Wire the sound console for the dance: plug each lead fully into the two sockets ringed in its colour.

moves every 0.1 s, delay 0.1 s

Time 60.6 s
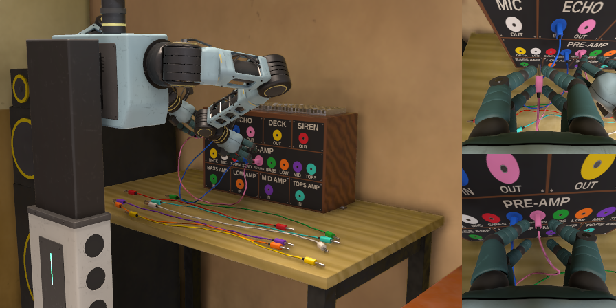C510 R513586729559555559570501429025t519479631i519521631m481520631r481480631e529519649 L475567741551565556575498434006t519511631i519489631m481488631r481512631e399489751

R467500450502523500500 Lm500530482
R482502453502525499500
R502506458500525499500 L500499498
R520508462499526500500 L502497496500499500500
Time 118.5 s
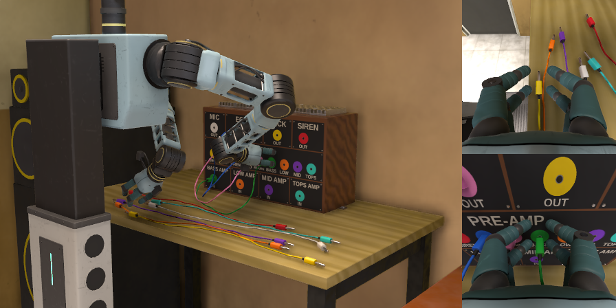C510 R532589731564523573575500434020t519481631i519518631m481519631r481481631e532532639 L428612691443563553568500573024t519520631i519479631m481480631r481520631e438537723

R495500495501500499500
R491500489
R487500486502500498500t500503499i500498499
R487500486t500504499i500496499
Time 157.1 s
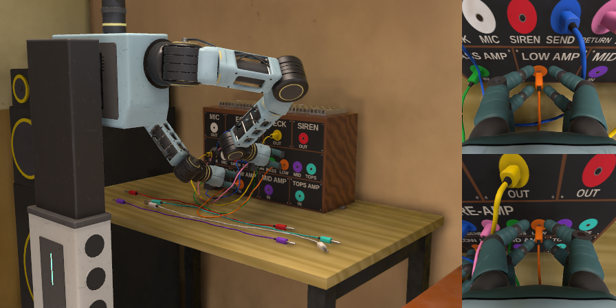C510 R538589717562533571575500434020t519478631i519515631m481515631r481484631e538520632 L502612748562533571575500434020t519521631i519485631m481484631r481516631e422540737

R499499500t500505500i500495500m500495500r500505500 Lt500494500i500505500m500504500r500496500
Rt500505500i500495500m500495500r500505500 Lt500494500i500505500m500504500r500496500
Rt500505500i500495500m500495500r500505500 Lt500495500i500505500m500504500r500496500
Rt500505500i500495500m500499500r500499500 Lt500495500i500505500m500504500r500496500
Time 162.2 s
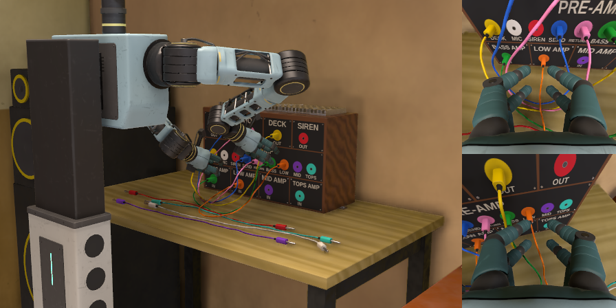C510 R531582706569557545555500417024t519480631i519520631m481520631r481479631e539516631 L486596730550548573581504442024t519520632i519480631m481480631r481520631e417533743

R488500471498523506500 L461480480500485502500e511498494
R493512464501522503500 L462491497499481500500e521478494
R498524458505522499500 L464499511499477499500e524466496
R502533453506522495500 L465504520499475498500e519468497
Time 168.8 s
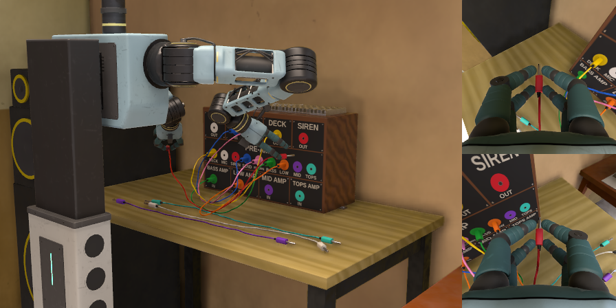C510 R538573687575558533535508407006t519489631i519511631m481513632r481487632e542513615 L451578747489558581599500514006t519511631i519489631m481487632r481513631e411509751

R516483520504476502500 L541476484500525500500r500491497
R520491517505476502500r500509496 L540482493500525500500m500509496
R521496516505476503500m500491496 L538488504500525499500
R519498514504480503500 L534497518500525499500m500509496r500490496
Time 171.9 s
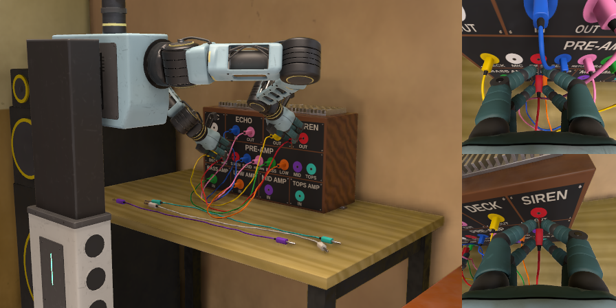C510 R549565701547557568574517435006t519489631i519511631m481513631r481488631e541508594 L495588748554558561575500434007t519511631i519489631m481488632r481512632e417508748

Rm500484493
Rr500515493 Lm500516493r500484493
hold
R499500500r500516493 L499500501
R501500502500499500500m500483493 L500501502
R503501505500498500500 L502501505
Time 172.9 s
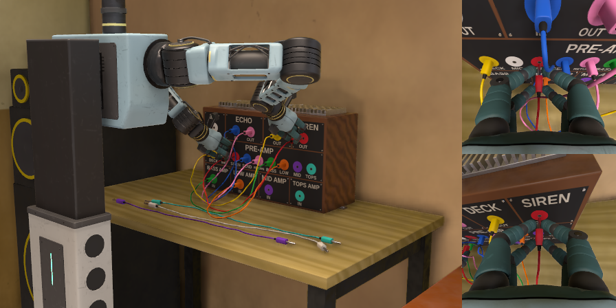C510 R550565703545557569575518436006t519489631i519511631m481513631r481488631e541508595 L497589750554558561575500434007t519511631i519489631m481488631r481512631e417508748

R507497510506501495500 L508498509506500494500
R506498509508502494500r500517492 L507498508508500493500
R505498507507502494500 L505498507507500494500
R504499505m500482492 L504499506505500496500m500518492
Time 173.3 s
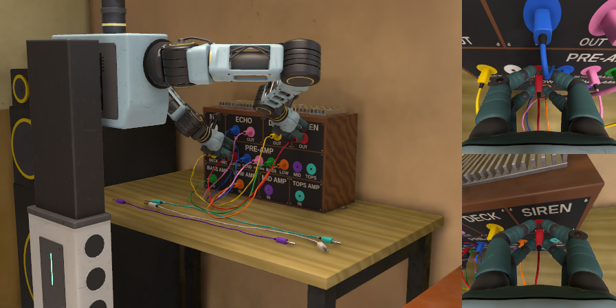C510 R553565706547552571576518437006t519489631i519511631m481512631r481488631e542509597 L500588753556553563575500434006t519511631i519489631m481488631r481512631e418510747

hold
Lr500482492
R502500503501500499500m500481492 Lm500518491
hold
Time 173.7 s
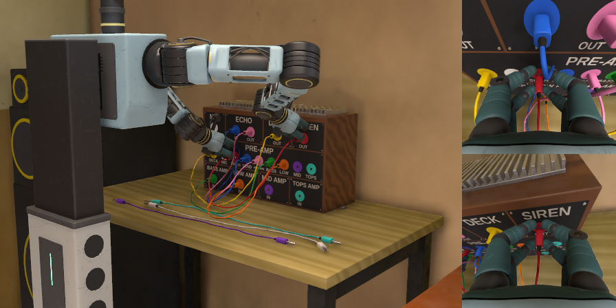C510 R554565707550547573576518437006t519489631i519511631m481512631r481488631e542510598 L500588754558547566575500434006t519511631i519489631m481488631r481512631e419511747

Rm500481491
Rr500518492
Rt500505500i500495500m500489496r500510496 Lt500495500i500505500m500509496r500490496
R501500502m500497499r500503499 L501500502m500503499r500497499
R500500501500501499500t500493500i500507500m500504500r500496500 L500500501t500507500i500493500m500496500r500504500
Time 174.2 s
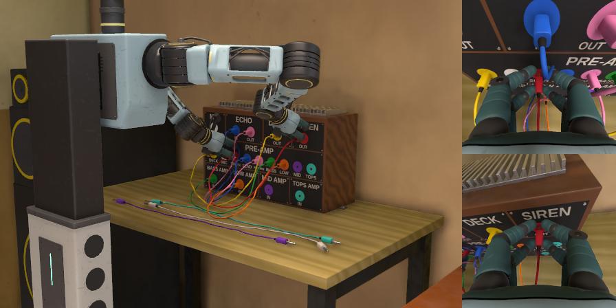C510 R554565707550546573576518437006t519489631i519511631m481512631r481488631e542511598 L500588754558547566575500434006t519511631i519489631m481488631r481512631e419511747

R499500500501502499500t500490500m500505499r500495499 L499500500501500499500t500512500m500495500r500505500
R497501498501503499500m500505499r500495499 L497501498501500498500t500513499r500505499
R495500496503503497500 L496500496503500497500t500509500m500497500
R495500495504503496500m500502500r500499500 L495500495504500496500t500506500r500502500e501510499
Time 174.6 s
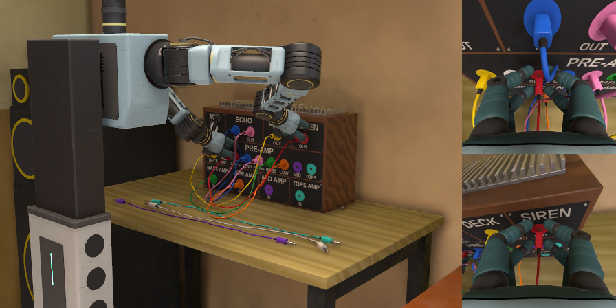C510 R555565707552546573575518436016t519483631i519516631m481516631r481483631e542511598 L501588755559546566575500434018t519518631i519484631m481483631r481516631e419511747

R495500496505502495500 L496500496506500495500t500503500i500503499m500502499r500498500e499513500
R495501497506501495500 L496501496506500495500t500492498i500513495m500512496r500488496e496518501
R494501496506501494500 L495501495506500494500t500482494i500525488m500524489r500476489e497518500
R493501494506501494500t500505500i500494500m500496501r500504501 L493501493506500494500t500474489i500533479m500534480r500467480e496518500
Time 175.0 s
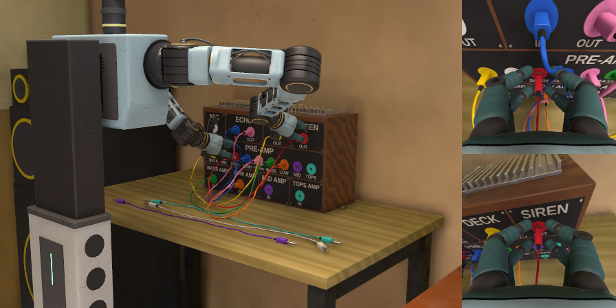C510 R553565706556539573574517435019t519482631i519517631m481518631r481482631e542513598 L500588753561540569575500434019t519521630i519486630m481485630r481515630e419515747

R493500493505501495500 L492501493505500495500t500475486i500533475m500539471r500462472
R494499494504501497500t500505500i500494500m500496500r500505500 L494499495504500496500t500480489i500526481m500534475r500467476
Rt500505500i500494500m500495500r500506500 Lt500479489i500526481m500534475r500467476
Rt500505500i500494500m500495500r500506500 Lt500479488i500526480m500534473r500466474
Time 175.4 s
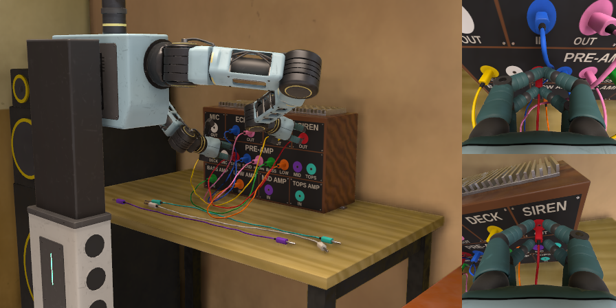C510 R552565704558531575574517435009t519487631i519512631m481515631r481485631e542516597 L498589752563532571575500434000t519510627i519501624m481493628r481507627e418520747

Rt500505500i500494500m500495500r500505500 Lt500478488i500527479m500535473
R499499500t500505500i500495500m500495500r500506500 Lt500478487i500527478m500535472r500465473
Rt500504500m500495500r500501500 L498500499
R500499501t500506499i500494499m500500499r500500499 Lt500477487r500465472
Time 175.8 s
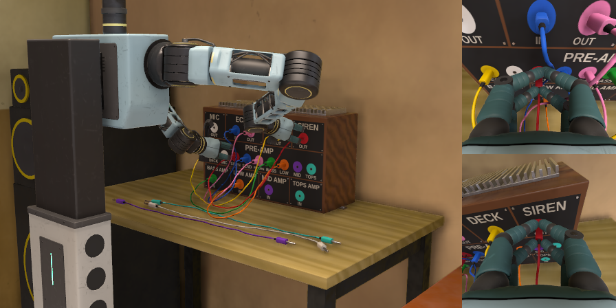C510 R552565704559530575574517435000t519492631i519507632m481510631r481490632e541516597 L498589752563530571575500434000t519510628i519501625m481493628r481507628e418520747

Rt500506499m500500499 L499500500
Rt500505498i500492496m500493497r500509497 Lm500536471r500465472
Rt500514492i500478487m500478489r500523489
Rt500524484i500464473m500464477r500536476 Lt500477486i500528477
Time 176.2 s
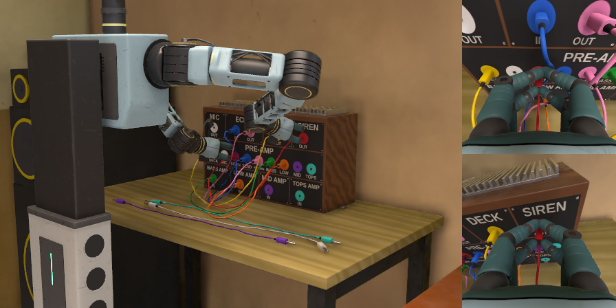C510 R552565704559530575574517435000t519494632i519507633m481510631r481490631e542516598 L498589752563531571575500434000t519510628i519501625m481493628r481507628e418520747

Rt500530478i500457461m500457465r500543464
hold
Rt500528479m500458465
hold
R500500501 L500500501
R501500502 L500500502
R503500504 L502500504
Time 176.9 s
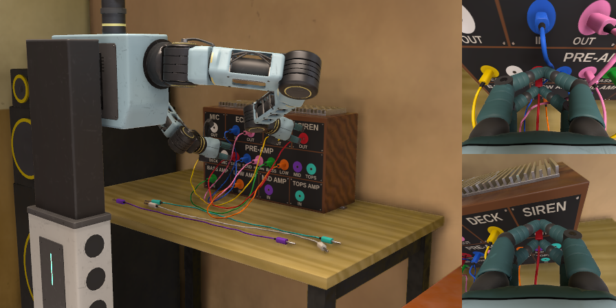C510 R552565704559530575574517435000t519497630i519506632m481507631r481492631e542516598 L498589752563531571575500434000t518510628i519501625m481493629r481507628e418520747

R506500507 L505500507
R509500509 L507500510
R511500511 L509501512
R512501513 L511501515
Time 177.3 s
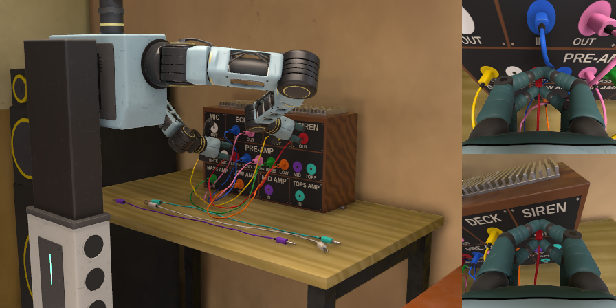C510 R552565705559531575574517435000t519497630i519506632m481507631r481492631e542516599 L499588752563532571575500434000t518510628i519501625m481493628r481507628e418520747

R513502513 L512502517
R512502512 L511502515
R513501513m500459465 L510503514
L510503514
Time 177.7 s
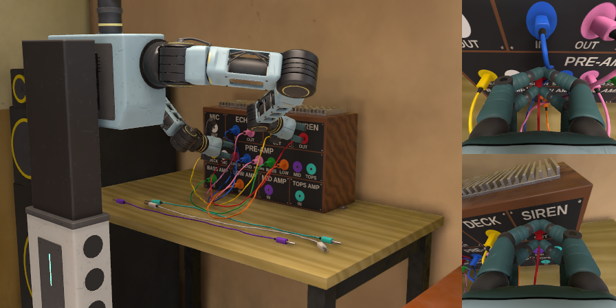C510 R554565706558531575574518435000t519497630i519506632m481507631r481493631e542516600 L500588754563532571575500433000t518510628i519501625m481493628r481507628e418520746

hold
L510503514
hold
hold
R510502510t500524483i500461466m500463471r500538470 L508503511t500479488i500525481m500533475r500468476
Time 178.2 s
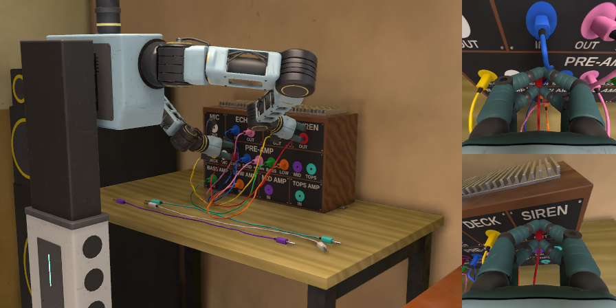C510 R554565706558532575574518435000t519497630i519506632m481506630r481493630e542516601 L500588754563532571575500433000t518510628i519501625m481493628r481507628e419520746

R508502507t500509493i500478484m500480487r500521487 L505503508t500491496i500509495m500517490r500483490
R504502503t500490500i500504497m500504499r500496499 L501503505t500505502i500488504m500496501r500505501
R501501499t500484501i500515500m500514501r500487501 L498503501t500510503i500480506m500487503r500513503
R499501498m500515502r500485502 L497503500t500511503m500485503r500515503
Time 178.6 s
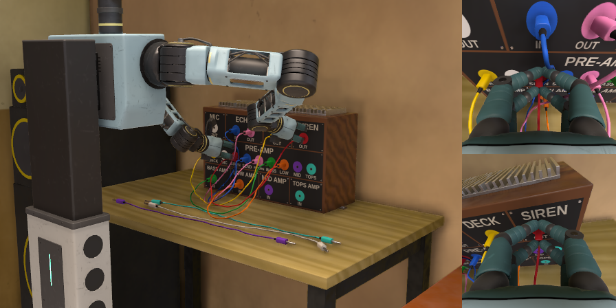C510 R554565706558531575574518435000t519491629i519506630m481509629r481491629e542516600 L500588754563532571575500434000t518512629i519496627m481492628r481509628e418520747

R497500497m500514501r500486501 L496501498t500510502m500485503r500514503
R494497494499500500500m500505500 L494497494500500501500t500507502i500494501m500494501r500509502
R491493491497500502500r500499500 L491493491498499503500t500504501m500499500r500501501
R488490487494500505500m500498500r500503500 L488489487494498506500r500498500
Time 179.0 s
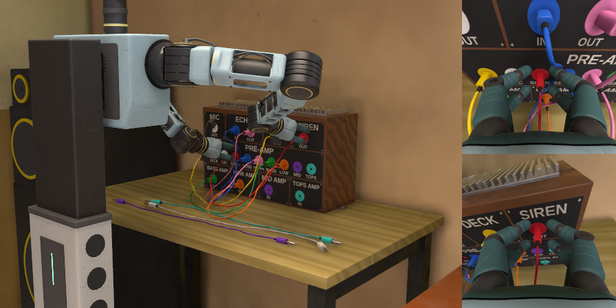C510 R554566706559531575574517435023t519480631i519519631m481522631r481477631e542516599 L500589754563532571575500434025t518522631i519481631m481478631r481523631e418520747

R485489485491502508500e500484491 L485486483490496508500t500495498i500506498m500505498r500494498
R481490480491508508500 L480484476490490508500t500490497i500512496m500511497r500489496
R476493477493514506500 L475482470492484506500t500487496i500516495m500515495r500485495
R474496474495520503500 L471482465494479504500t500500501i500495501m500497501r500502501
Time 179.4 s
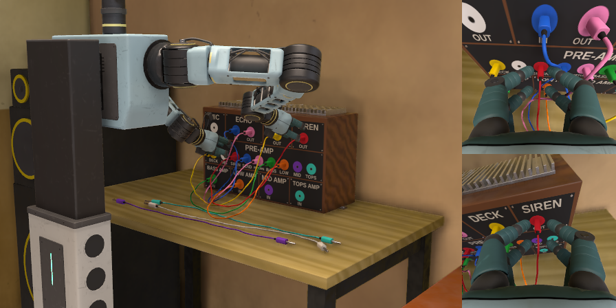C510 R549563700559543569569517430024t519480631i519520631m481520631r481480631e541512595 L494585747555544571579500439014t518517630i519487629m481485629r481516629e416516748

R473498472496523501500 L469483463496477503500t500505502
R476501471497525500500 L468488466497476502500m500491503
R480505471497525500500 L467494470497475502500
R489510471497526500500 L467504477497475502500i500498501e518516485
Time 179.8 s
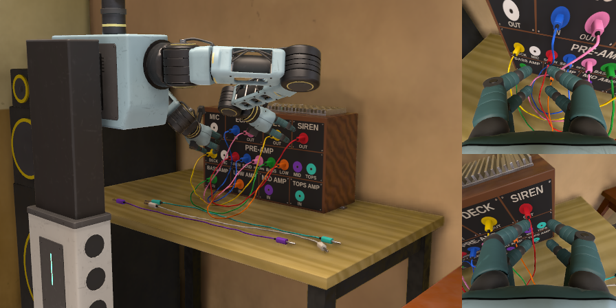C510 R541563690573547550549515414024t519480631i519520631m481520631r481480631e542512602 L483580736534550580592500461022t518520631i519481630m481481631r481519631e421518745

R497516470497526500500 L467513483497474502500e518511485
R504519469498526500500 L467519488497474502500e520502484
R507522468498525501500 L466522490497474502500e519499485
R509523467498525501500 L466522491497475502500e516498487
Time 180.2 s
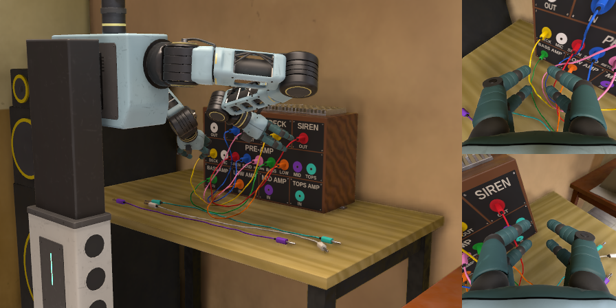C510 R541568679584548525522513403024t519480631i519520631m481520631r481480631e542516611 L472584730508554584599501490024t518520631i519480631m481480631r481520631e427522741

R509523467497525501500 L466523492497475501500e512502489
R509522468497525501500e499502512 L466523492497474501500e506507493
R509522468498525502500e500492515 L466524492497474501500e504509494
R510521469498525502500e500488515 L466523492496475501500e503508495
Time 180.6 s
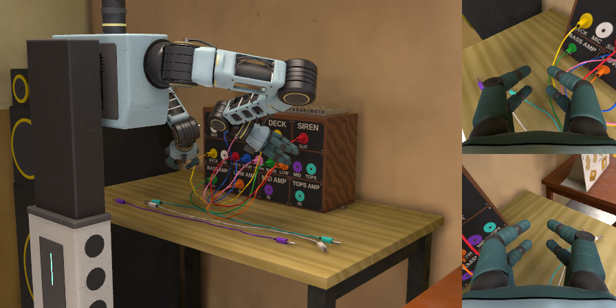C510 R545576667587550499493510401024t519480631i519520631m481520631r481480631e542521613 L460592727483556581598503518024t518520631i519480631m481480631r481520631e431522737

R511521468498526502500e500494509 L466523492496475501500e502503497
R511521468498526502500e499501504 L466522492496475500500e503498498
R510522468499525502500e499507498 L467523491497475500500e500503499
R510522468499525502500 L473522490499475499500
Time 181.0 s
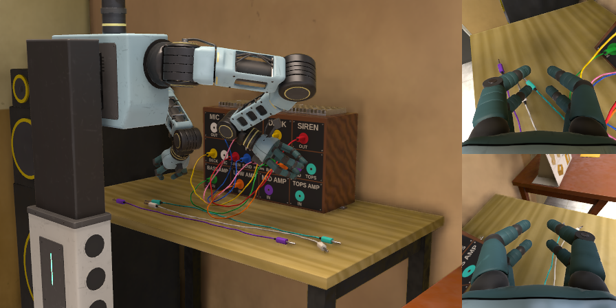C510 R549584656581552473464508407024t519480631i519520631m481520631r481480631e542518616 L449600724461559570589505546024t518520631i519480631m481480631r481520631e432524736

R510522468499525502500 L479521490501476499500
R510522467499525503500 L485520489503477499500
R510522468500524503500 L490518489504479499500
R510522468500524503500 L493515490504484499500
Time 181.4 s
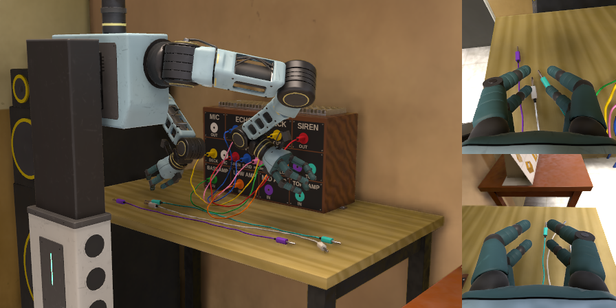C510 R552591646570553452441506419024t519480631i519520631m481520631r481480631e541522614 L442607721445559559575503566024t518520631i519480631m481480631r481520631e431529735

R511522467500524502500 L494512493503490499500
R510522468500525502500 L495508496
R510522469500525502500 L497505498500498500500
R509522471501525502500
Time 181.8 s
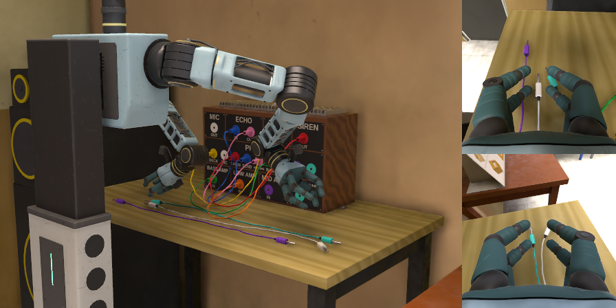C510 R556599635552555434420503439024t519480631i519520631m481520631r481480631e541525609 L440611718437557553564500577024t518520631i519480631m481480631r481520631e431534733

R509523473501524502500
R508522476501522502500
R507520478501520502500
R505516482501514502500 L498499500
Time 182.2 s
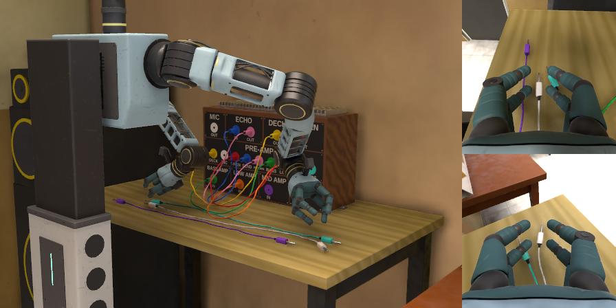C510 R559607625530556423406501465024t519480631i519520631m481520631r481480631e540529607 L440612718437557552564500577024t518520631i519480631m481480631r481520631e431535732

R503511487501508501500
R501506493
hold
hold
